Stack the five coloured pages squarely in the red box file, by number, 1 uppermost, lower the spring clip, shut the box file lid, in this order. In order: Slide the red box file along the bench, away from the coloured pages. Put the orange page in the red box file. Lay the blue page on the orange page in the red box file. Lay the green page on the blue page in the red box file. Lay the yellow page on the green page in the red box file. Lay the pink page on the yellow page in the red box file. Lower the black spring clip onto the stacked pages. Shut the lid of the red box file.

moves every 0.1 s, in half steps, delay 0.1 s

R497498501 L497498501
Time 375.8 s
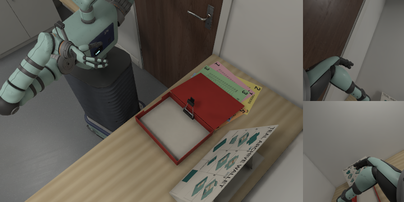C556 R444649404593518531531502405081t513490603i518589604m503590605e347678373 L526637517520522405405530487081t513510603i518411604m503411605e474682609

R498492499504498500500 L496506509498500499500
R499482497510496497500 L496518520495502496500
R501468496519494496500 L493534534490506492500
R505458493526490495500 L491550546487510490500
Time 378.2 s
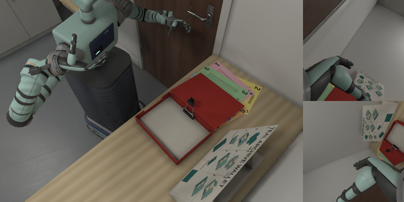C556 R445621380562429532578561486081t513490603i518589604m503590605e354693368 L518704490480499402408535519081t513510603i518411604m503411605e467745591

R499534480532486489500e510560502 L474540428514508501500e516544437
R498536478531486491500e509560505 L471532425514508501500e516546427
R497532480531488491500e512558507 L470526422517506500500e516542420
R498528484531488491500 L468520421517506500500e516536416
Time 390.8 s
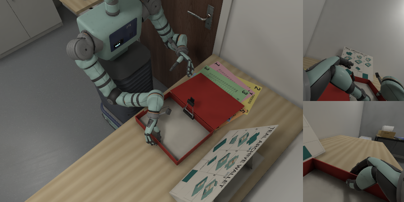C556 R488758366539579453423500436007t513532603i517549604m504553605e430757434 L518719439452528417420525555081t513510603i518411604m503411605e512763542

Rt499499502i500498501m500496501
Rt500501501i500496500m500496500
Rt500504500i500495500m500495500
Rt500505500m500495500
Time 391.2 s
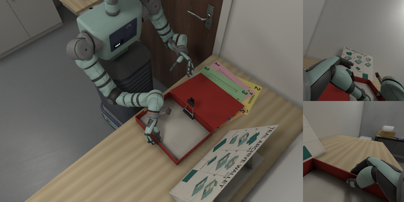C556 R488758366539579453423500436003t513531605i517546606m504548605e430757434 L518719439452528417420525555081t513510603i518411604m503411605e512763542

Rt500505500i500500499m500495500
Rt500503499i500496499m500499500
Rt501513495i499490497m500497498
Rt503522490i499483493m500494496
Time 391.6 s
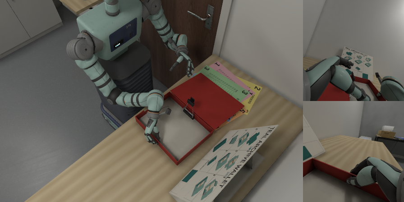C556 R488758366539579453423500436000t513533605i518545606m504546606e430757434 L518719439452528417420525555081t513510603i518411604m503411605e512763542

Rt503526486i499481490m500492494
Rm500492495
Rt504526487i499481491m501492496
hold
hold
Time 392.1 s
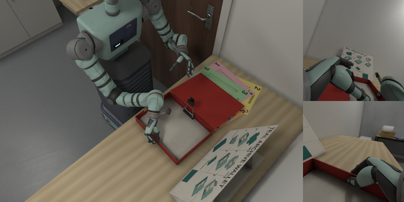C556 R488758366539579453423500436000t513534604i518544606m504545605e430757434 L518719439452528417420525555081t513510603i518411604m503411605e512763542

hold
R488496491
R476496478
R463496464
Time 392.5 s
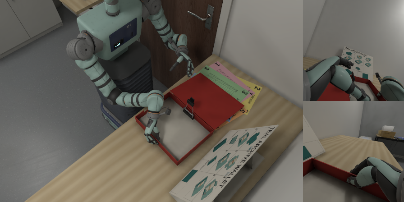C556 R486758364539579453423500436000t513534604i519543606m505544605e429758433 L518719439452527417420525555081t513510603i518411604m503411605e512763543

R454496454500498500500
R449496448e463500464
R449496448e461496461
R448496447e460496465
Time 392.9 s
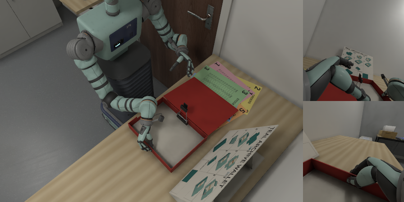C556 R477758354539579453424500435000t513534605i519543606m505544605e421758426 L518719439452528417420525555081t513510603i518411604m503411605e512763542

R448496447e461494468
R449496450500498500500e463492468
R449496448e463490468
R448496447e463488468
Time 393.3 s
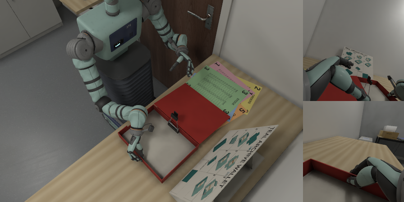C556 R468758344540579454424500435000t513534604i519543606m505544605e415757421 L518719439452528417420525555081t513510603i518411604m503411605e512763543

R448496447e463488468
R449496448e463486468
R449496448e464482471
R449496448500498500500
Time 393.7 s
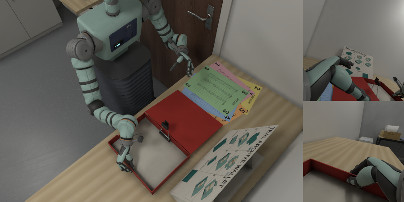C556 R455758330540579454424500435000t513534605i519543606m505544605e405753412 L518719439452528417420525555081t513510603i518411604m503411605e512763542

R449496448
R451496449
R451496449
R451496449e468474472
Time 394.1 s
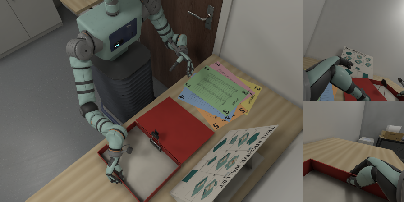C556 R446758320540580455425500434000t513534605i519543606m505544605e400750408 L518719439452528417420525555081t513510603i518411604m503411605e512763543

R449496448498498499500
R452496451
R457496455
R466496465
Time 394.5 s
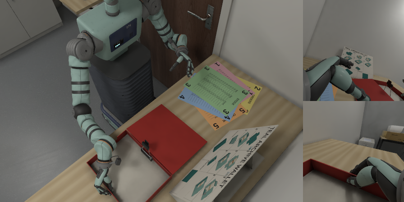C556 R435758307541579455426500433000t513534605i519543606m505544605e392743402 L518719439452528417420525555081t513510603i518411604m503411605e512763542

R476496478t502521491i498486494m499495498
R487496489t501507497i499495498m500498499
Rt500499500i501500500m500501500
Rt501499500i502501500
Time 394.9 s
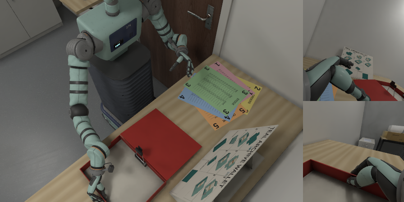C556 R430758302541579455425500433000t513532605i517543606m505544605e392741400 L518719439452528417420525555081t513510603i518411604m503411605e512763542

Rt501499500i501502500m500502500
Rt500499500i501503500m501503500
Rt500495500i501508500m501506500
Rt500492499i500511500m500509500
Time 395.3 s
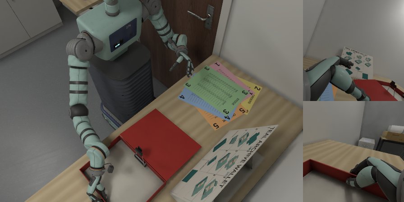C556 R430758302541579455425500433003t513530605i519545606m505547605e392741400 L518719439452528417420525555081t513510603i518411604m503411605e512763542

Ri499508499m499507500
Rt500496500i499504500
Rm499501500
hold
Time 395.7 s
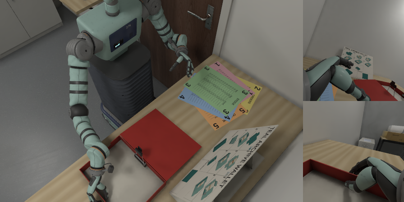C556 R430758302541579455425500433020t513523605i518555606m504555605e392741400 L518719439452528417420525555081t513510603i518411604m503411605e512763542

R500494504t500499500i500502500m499502501
R500482504
R499468502t500498500m499502500
R499460502t500497500i500503500m500503500
R499458502t500498500i500502500m500502500e502484490
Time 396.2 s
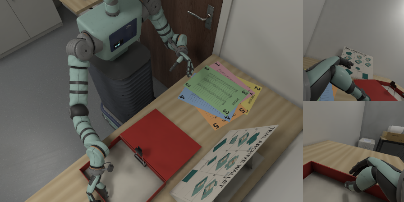C556 R430754302541579455426500433023t513521605i518557606m503557605e392740399 L518719439452528417420525555081t513510603i518411604m503411605e512763542

R501458503t500496500i500504500m500504500e502484488
R501464503
R499480504
hold
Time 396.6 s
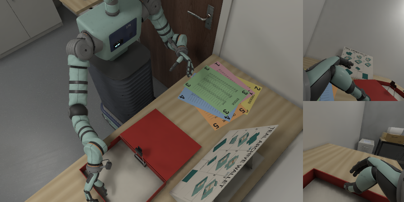C556 R430747302541579455425500433031t513518605i518561606m503561605e392738398 L518719439452528417420525555081t513510603i518411604m503411605e512763542

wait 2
R501496503
Rt500498500i500503500
Rt500487501i500515499m500509500
Rt498471498i500529495m500524498
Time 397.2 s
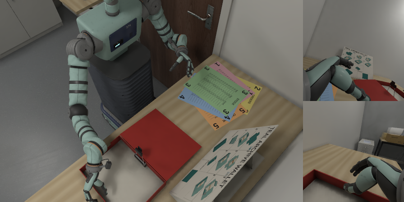C556 R431747302541579455425500433039t513514605i518567606m503564605e392738398 L518719439452528417420525555081t513510603i518411604m503411605e512763542

Rt500461490i499537489m500539491
Rt499467485i499532486m500535488
Rt500479486i500520488
Rt501490491m500513492
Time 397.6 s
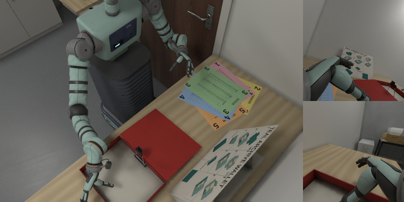C556 R431747302541579455425500433081t512473593i518606592m503604595e392738398 L518719439452528417420525555081t513510603i518411604m503411605e512763542

hold
hold
Lt500501500i500499500
Lt500506498i500493497m500496498
Lt499513493i500490494m500489494
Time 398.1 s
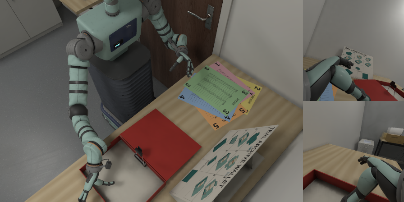C556 R431747302541579455425500433081t513469589i518610589m503611591e392738398 L518719439452528417420525555081t513511603i518411604m503410605e512763542

Lt500517489i500483489m500484490
Lt500515489i500484488m500484489
Lt501509492m500489491
Li500495494
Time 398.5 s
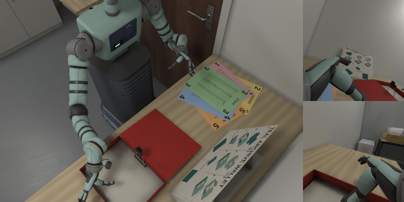C556 R431747302541579455425500433081t513469589i518610589m503611591e392738398 L518719439452528417420525555081t512527593i518396596m503395596e512763542

Lt500501498i500498497
hold
R504494512500498500500 L507498505502498501500i500499499
R510494530499494502500 L515502510504494501500
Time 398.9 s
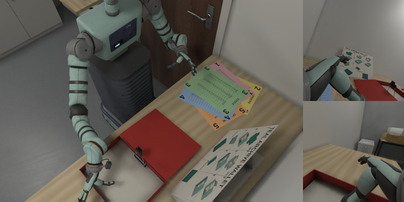C556 R431747302541579455426500433081t513469589i518610589m503611591e392738398 L518719439452528417420525555081t513531589i518391590m503389591e512763543

R518494552499490502500 L525506514504490501500
R527492573500486504500 L532510517506488502500
R535492587500484504500e493536534 L539514522509486504500
R539494592500482504500e493536534 L546518524511484504500
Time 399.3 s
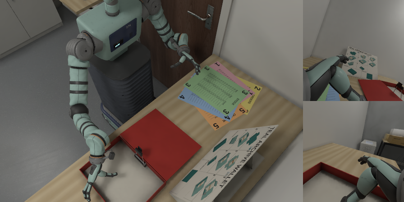C556 R435746315543580458432498427081t513469589i518610589m503611591e390746404 L524721441458531415416522549081t513531589i518390590m503389591e512763545

R543496594500480504500e501534535 L550522526512482502500
R545496593500480504500e508532535 L550528526512480502500
R550496592500480504500e516528532 L547530527512480502500
R552498591502480505500e521526530 L547532527514480503500
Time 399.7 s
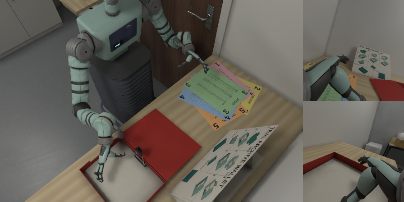C556 R445746335545581464443496418081t513469589i518610589m503611591e391753413 L535728447469537413409515539081t513531589i518390590m503389591e511764549

R557498586502480505500e526522527 L546532526514482503500
R560500583500480504500e528520526 L542532525517484500500
R562502582500476506500e530516522 L540536524520484499500
R562500578501472509500e527510515 L540536524520484499500
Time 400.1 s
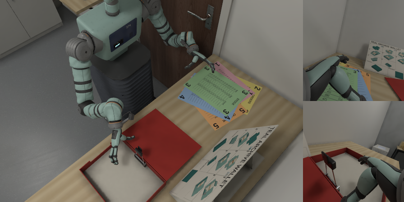C556 R458747354547583471456494410081t513469589i518610589m503611591e396758419 L546736452480547414405510528081t513531589i518390590m503389591e511763552

R564500572503468510500e527504508 L537538525520486499500
R568502569503464510500e528500505 L536540525520486499500
R570504568502464511500e532498502 L534540524520486499500
R573504565502464511500e537496497 L534540524517486500500
